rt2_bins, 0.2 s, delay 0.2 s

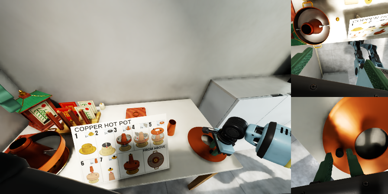R 454 -299 58, 0 0 -100, 100 -3 0, 30. L 240 399 466, 0 0 -100, 0 -100 0, 110. Base. Camera 145 17 615, 77 16 -62, 20 -98 0

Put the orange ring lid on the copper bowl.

0 128 128 124 128 128 128 186 128 128 128 128 128 128 0 128 128 128
